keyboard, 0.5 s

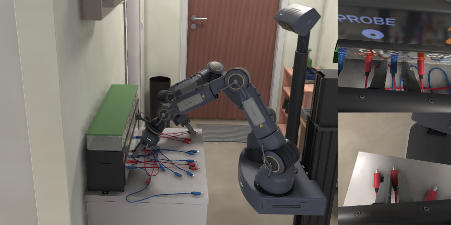R 124 834 1942, 57 81 12, 22 0 -98, 11. L -128 803 1634, -57 82 2, 5 1 100, 24. Base. Camera 858, 1 36 93, 100 -1 0

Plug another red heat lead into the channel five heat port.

R> a30 r40 s16 e40 x11 L> d60 r25 s8 e35
